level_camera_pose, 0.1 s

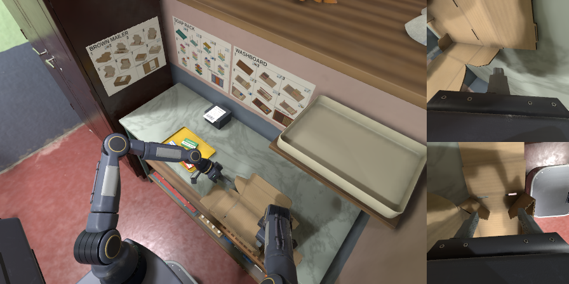R 210 972 265, 1 100 0, -69 1 -72, 76. L 72 992 513, 74 63 -24, -19 54 82, 0. Base. Camera 1845, 0 80 60, 100 0 0
R552743316501600500431501428076 L518748378574563476481554582000 B500500500

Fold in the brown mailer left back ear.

R552745316501600500431501428077 L523751376575564484470554579000
